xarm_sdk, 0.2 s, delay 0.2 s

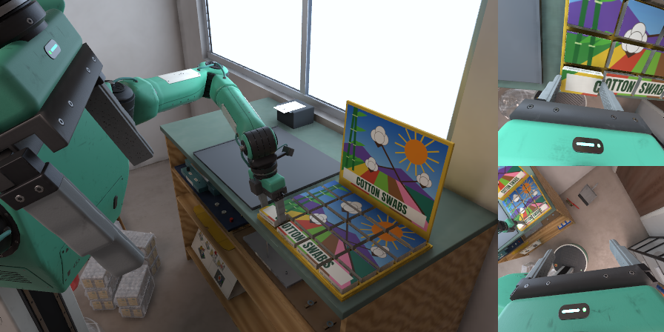R 408 -298 520, 35 19 -92, 30 -95 -8, 110. L 448 304 42, 15 -2 -99, 63 -77 11, 74. Base. Camera 537 -505 673, -15 84 -51, 99 15 -5
right.set_servo_cartesian([408.3, -298.0, 520.1, -174.9, -22.7, 15.8])
right.set_gripper_position(850)
left.set_servo_cartesian([448.3, 303.6, 41.9, 173.7, -6.0, 39.9])
left.set_gripper_position(575)
base.move(0.0, 0.0, 0.0)

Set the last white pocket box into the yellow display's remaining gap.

right.set_servo_cartesian([408.3, -297.9, 520.1, -174.8, -22.7, 15.8])
left.set_servo_cartesian([450.3, 306.0, 35.9, 173.5, 0.1, 39.4])
left.set_gripper_position(729)
